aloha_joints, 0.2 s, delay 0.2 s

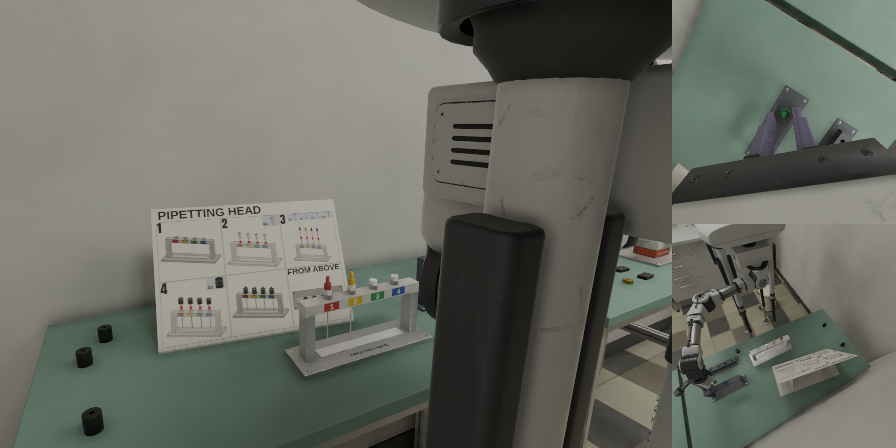R joints 86 92 -83 73 78 -80 -143, 693 -529 152, 23 -26 -94, -76 -65 -1, 24. Torso joints 641. Base. Camera 11 322 449, 82 -52 -24, -54 -84 1
[1.497, 1.603, -1.452, 1.268, 1.364, -1.404, -2.503, 0.22, 0.641, 0.000, 0.000, 0.000]

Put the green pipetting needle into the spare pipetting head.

[1.497, 1.603, -1.451, 1.268, 1.363, -1.404, -2.502, 0.00, 0.641, 0.000, 0.000, 0.000]
